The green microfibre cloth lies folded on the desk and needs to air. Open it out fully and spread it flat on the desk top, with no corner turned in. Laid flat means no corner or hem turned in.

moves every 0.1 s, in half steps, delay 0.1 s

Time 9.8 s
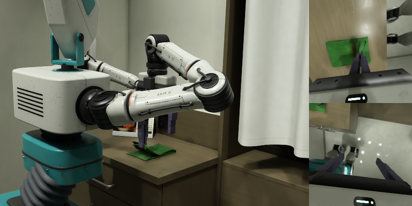C511 R505584557500600500569500428128e541543496 L493630662500600500427500432006e422544677

L512476509
hold
hold
hold
hold
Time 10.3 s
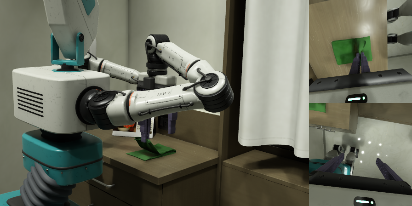C511 R505584557500600500569500428128e541543496 L495627663500600500427500432006e423543676

L499468512501488498500
L498434522503476497500
L498408531505466495500
L499394535507460496500e481442487
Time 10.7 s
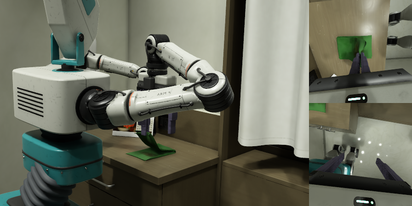C511 R505584557500600500569500428128e541543496 L494615667502600503438503421006e419537676

L496386538507458496500
L490390537510458494500
L471400534510458492500
L451410531510456492500
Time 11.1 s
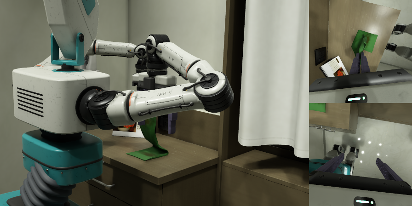C511 R505584557500600500569500428128e541543496 L491591675505599510467512406006e413525673

L439418529510456492500
L432422530510456494500
L430424529510456494500e437460488
L430424529510456494500
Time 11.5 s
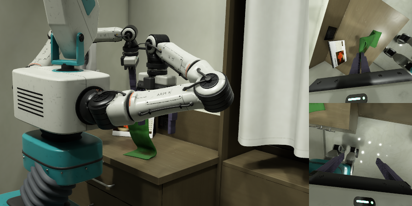C511 R505584557500600500569500428128e541543496 L477573681506598520500520402006e398517672

L429422527512456493500
L429422527512456493500
L428424529510456494500
L428428531510456494500
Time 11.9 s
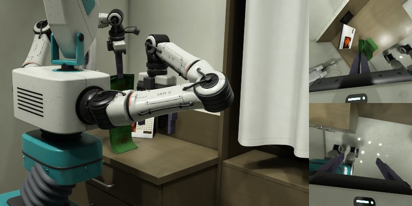C511 R505584557500600500569500428128e541543496 L461556687504595529534527410006e386511669

L419450541508458492500
L411478549505460489500e428510500
L415514550501460488500e426526508
L432538538499464489500e437536512
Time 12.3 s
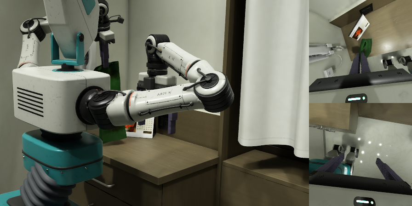C511 R505584557500600500569500428128e541543496 L443551697502594534562525426005e371513668

L487556495497480495500e479522511
L542564451494494498500e523500506
L571560425491500502500
L576556421489500501500
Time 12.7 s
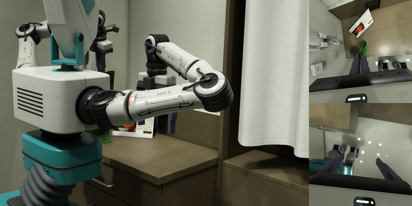C511 R505584557500600500569500428128e541543496 L447564690500595530569522431005e373515670

L573560424488500499500
L569568427488500497500
L566576428488500499500e562500502
L565580432488502499500e566502501
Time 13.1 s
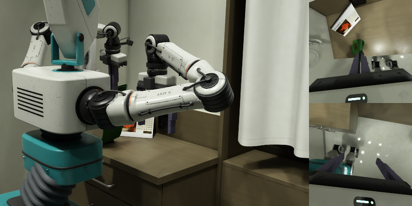C511 R505584557500600500569500428128e541543496 L463579674500597523570516430005e388514670

L562582436488502499500e567510503
L562582436488500499500e572518502
L562582436488500499500e575522499
L562582436488500497500
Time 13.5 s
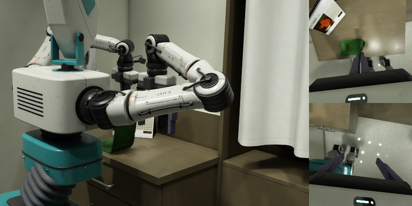C511 R505584557500600500569500428128e541543496 L476597660500599514569510429005e405517670

L560582437488500497500
L562580438488500499500
L562580436490500499500
L562582436490502497500
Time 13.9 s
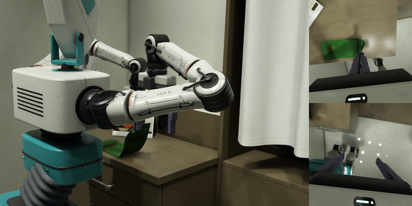C511 R505584557500600500569500428128e541543496 L490615646499600506570505428005e423525668

L562580436490502497500
L562578436490500497500
L564576436
L561570439e569544448
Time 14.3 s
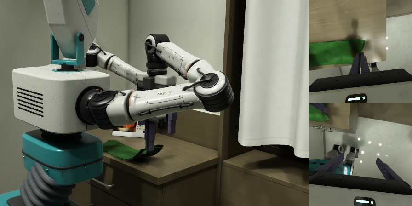C511 R505584557500600500569500428128e541543496 L503632631500600500569500428005e440537661

L550556449
L537540462501500498511
L524522477
L514508485501500498523
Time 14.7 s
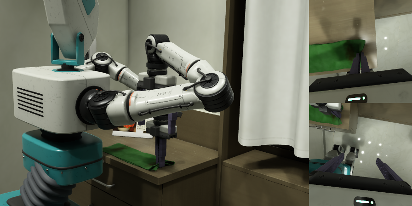C511 R505584557500600500569500428128e541543496 L512642622500600500569500428005e450544652

L511502490
L509502490500500500527
L508500492
L508500492
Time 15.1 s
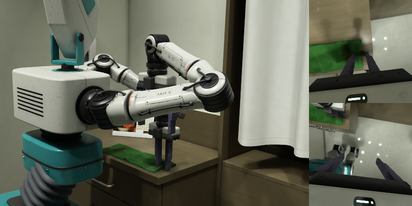C511 R505584557500600500569500428128e541543496 L514642620500600500569500428040e451545650

L506500493
hold
hold
hold
L498472501498508499500
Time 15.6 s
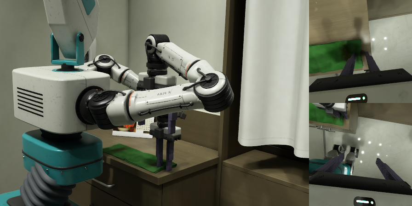C511 R505584557500600500569500428128e541543496 L515642619500600500569500428040e452545649

L494448500498520499500
L486458498500544500500
L478482496500564500500
L474494495500572500500
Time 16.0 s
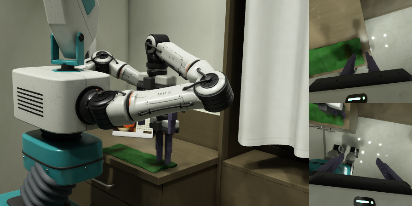C511 R505584557500600500569500428128e541543496 L512634619501600500550499413040e449541652

L474496497500574500497
L474498495499576502500
L474498495499574502500
L474496497500574500500
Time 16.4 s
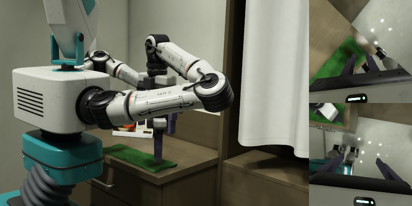C511 R505584557500600500569500428128e541543496 L507633618500600499496499400040e446542657

L474496497500574500496
L474496495499574502500
L476502496499570502500
L482522497500552500500e496508507
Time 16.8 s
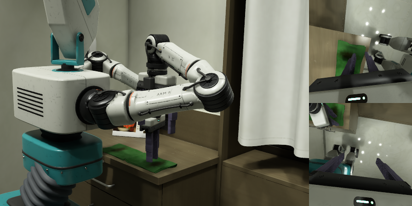C511 R505584557500600500569500428128e541543496 L501632617500600500443499418036e443543660

L488540497500530500500
L494532498500514500500
L498512499
hold
